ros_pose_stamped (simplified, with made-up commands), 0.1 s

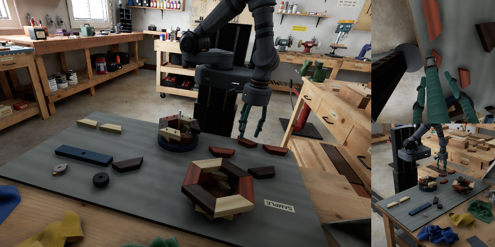R 304 198 67, 0 -1 -100, 79 61 -1, 68. Base. Camera 1058 161 459, -85 -26 -47, -33 94 8
pose: {position: {x: 0.3037, y: 0.1979, z: 0.0665}, orientation: {x: 0.441, y: 0.897, z: -0.005, w: 0.001}}
gripper: {position: 0.0677}
base: {forward: 0.0000, left: 0.0000, turn_left: 0.000}

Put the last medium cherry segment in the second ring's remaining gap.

pose: {position: {x: 0.3027, y: 0.2071, z: 0.0573}, orientation: {x: 0.427, y: 0.904, z: 0.001, w: 0.000}}
